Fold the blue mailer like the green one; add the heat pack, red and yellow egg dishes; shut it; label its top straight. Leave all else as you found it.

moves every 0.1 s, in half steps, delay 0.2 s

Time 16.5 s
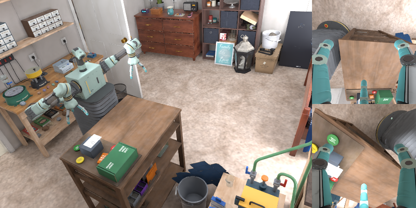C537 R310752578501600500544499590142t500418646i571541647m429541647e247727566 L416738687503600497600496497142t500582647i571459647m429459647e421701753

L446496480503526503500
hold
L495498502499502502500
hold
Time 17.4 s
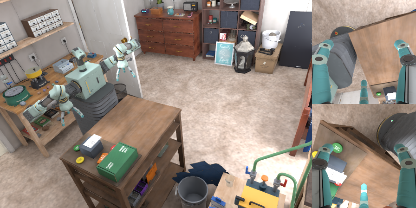C537 R306753576500600500545500589142t500418646i571541647m429541647e246728566 L400737680500600500596500471142t500582647i571459647m429459647e421698744

hold
L500498504
hold
hold
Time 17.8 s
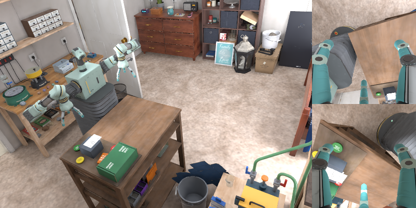C537 R307753576500600500545500589142t500418646i571541647m429541647e246727566 L401738680500600500596500471142t500582647i571459647m429459647e421699744

B500502500
B499508500
B498519500
B496531500
B495541500
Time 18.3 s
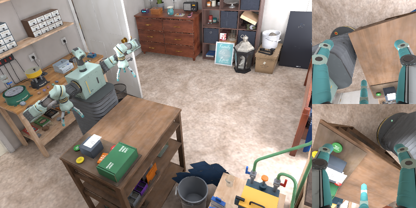C537 R307753577500600500545500589142t500418646i571541647m429541647e247727567 L401737681500600500596500471142t500582647i571459647m429459647e422699746

B494550500
B493557500
B492562500
B492565500
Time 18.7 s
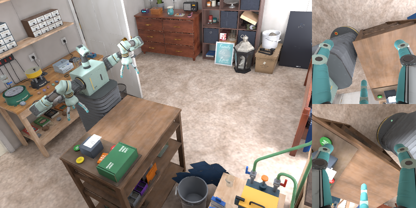C537 R314752592500600500545500589142t500418646i571541647m429541647e254727582 L408737697500600500596500471142t500582647i571459647m429459647e428699762

B491567500
B491567501
B492564501
B493558500
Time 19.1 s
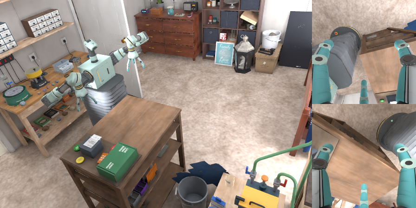C537 R325753618500600500545500589142t500418646i571541647m429541647e265727607 L420737722500600500596500471142t500582647i571459647m429459647e440699786

B493552500
B494544500
B496534500
B498523500
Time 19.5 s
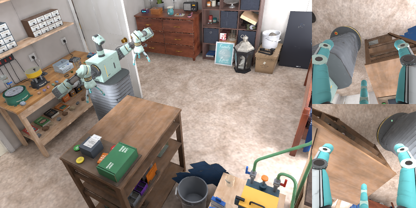C537 R338752644500600500545500589142t500418646i571541647m429541647e278727635 L432738748499600500596500471142t500582647i571459647m429459647e452699814

B499512500
B502505500
B508507500
B516516500
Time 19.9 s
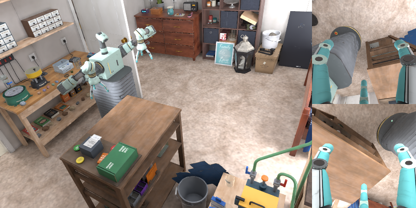C537 R342752652500600499545501589142t500418646i571541647m429541647e281727641 L435738756499600500596500471142t500582647i571459647m429459647e455699819

B524525500
B531532500
B537538501
B542543501
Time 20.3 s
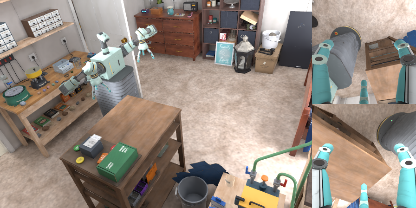C537 R348753652501600500545499589142t500418646i571541647m429541647e289727642 L442737756500600500596500471142t500582647i571459647m429459647e463699822

B545546500
B547547500
B547547500
B546546500
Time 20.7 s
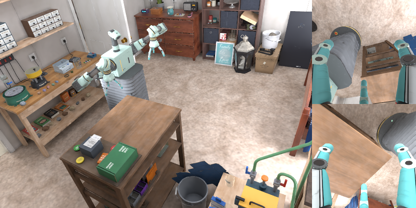C537 R374753659500600500545500589142t500418646i571541647m429541647e313727648 L467738763500600500596500471142t500582647i571459647m429459647e487699828

B543544500
B539540501
B533534501
B527527500
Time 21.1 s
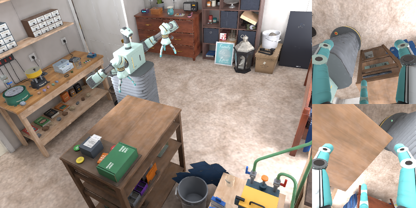C537 R401753666500600500545500589142t500418646i571541647m429541647e340727655 L495738770500600500596500471142t500582647i571459647m429459647e514699834

B520520500
B512512500
hold
B503500500
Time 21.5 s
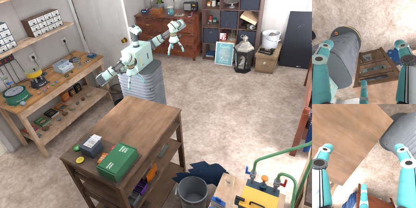C537 R419752670499600500545500589142t500418646i571541647m429541647e358728660 L513738775499600500596501472142t500582647i571459647m429459647e533698839

B506500500
B510500500
B514500500
B518500500
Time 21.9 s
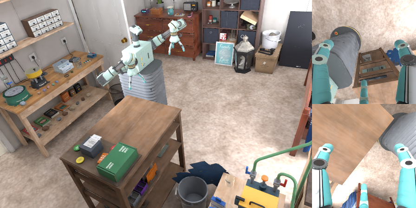C537 R419753669500600500545500589142t500418646i571541647m429541647e361727658 L513737774500600500596500471142t500582647i571459647m429459647e535699838

B521500500
B525500500
B528500500
B531500500
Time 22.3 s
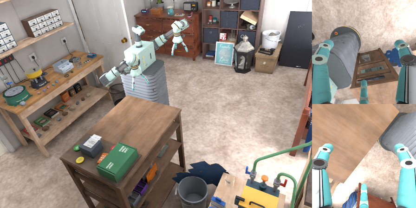C537 R426753666500600500545500589142t500418646i571541647m429541647e366727655 L520738770500600500596500472142t500582647i571459647m429459647e540699834

B535500500
B539500500
B541500500
B544500500
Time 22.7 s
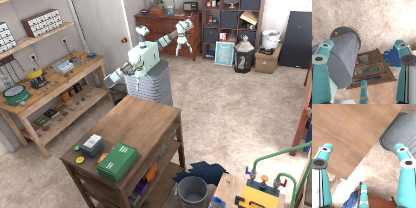C537 R439753658500600500545500589142t500418646i571541647m429541647e381727646 L532737762500600500596500472142t500582647i571459647m429459647e555699825

B547499499
B549499499
R499498502 B551500500
B554500500
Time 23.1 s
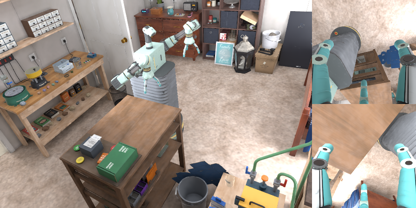C537 R455752648500600500545500589142t500418646i571541647m429541647e397727636 L549737752500600500596500471142t500582647i571459647m429459647e572699815

B556500500
B558500500
B559500500
B560499500
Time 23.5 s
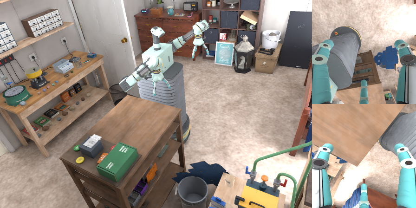C537 R472753637500600500545500589142t500418646i571541647m429541647e412727626 L566737741500600500596500471142t500582647i571459647m429459647e586699805

B562499500
B563500500
B563500500
B563500500
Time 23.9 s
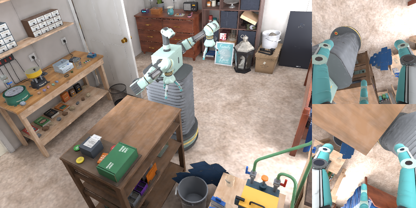C537 R497753621500600500545500589142t500418646i571541647m429541647e440727609 L591737726500600500596500471142t500582647i571459647m429459647e614699788

B564500500
B564500499
B564499499
B563499500
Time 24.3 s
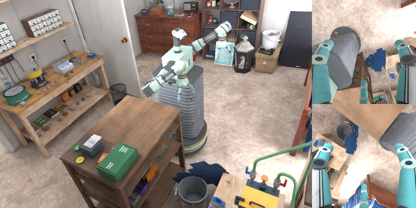C537 R518753609500600500545500589142t500418646i571541647m429541647e457727599 L611737713500600500596500471142t500582647i571459647m429459647e632699778

B563500500
B562500500
B560500500
B559500500
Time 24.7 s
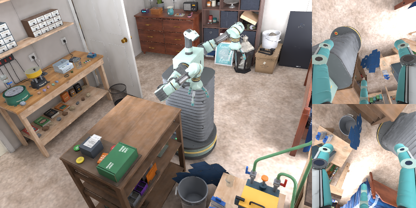C537 R543753593500600500545500589142t500418646i571541647m429541647e486727581 L637737697500600500596500471142t500582647i571459647m429459647e660699759

B558500500
B556499500
B553499500
B551500500
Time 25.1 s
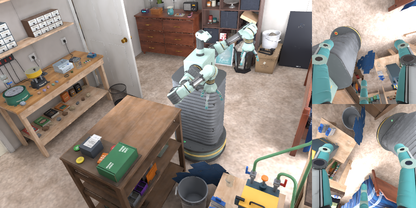C537 R565753580500600500545500589142t500418646i571541647m429541647e507727568 L659737684500600500596500471142t500582647i571459647m429459647e681699746

B549500500
B547500500
B544500500
B541500500
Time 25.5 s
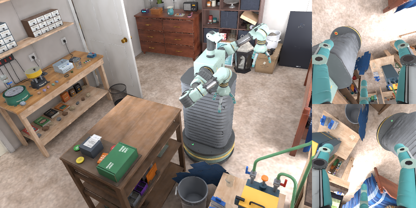C537 R583753568500600500545500589142t500418646i571541647m429541647e525727556 L677737672500600500596500471142t500582647i571459647m429459647e699699735

B538500500
B535500500
B531500499
B528500499
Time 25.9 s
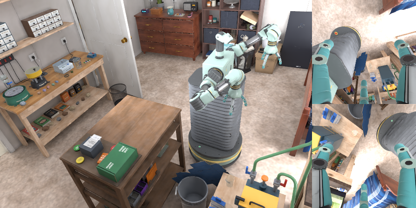C537 R597753560500600500545500589142t500418646i571541647m429541647e536727550 L690738664500600500596500471142t500582647i571459647m429459647e711699728

B524500500
B521500500
B517499500
B513499500
